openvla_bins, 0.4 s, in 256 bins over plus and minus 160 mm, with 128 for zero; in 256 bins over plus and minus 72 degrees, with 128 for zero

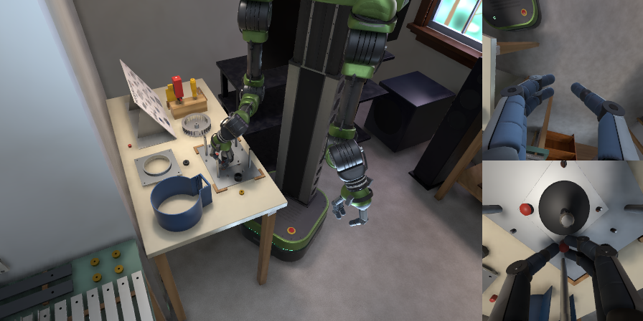R -84 5 1424, 1 70 72, 96 19 -19, 6, tips 0 -13 145, 12 11 146, -12 9 146. L 334 181 1003, -1 70 71, 65 54 -53, 25, tips 0 22 146, 12 -20 147, -12 -20 147. Base. Camera 1867, 1 -70 -71

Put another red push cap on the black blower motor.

127 129 129 129 129 127 0 128 128 128 128 128 128 128 128 128 128 128 128 128 128 128 51 128 128 128 128 128 128 128 128 128 128 128 128
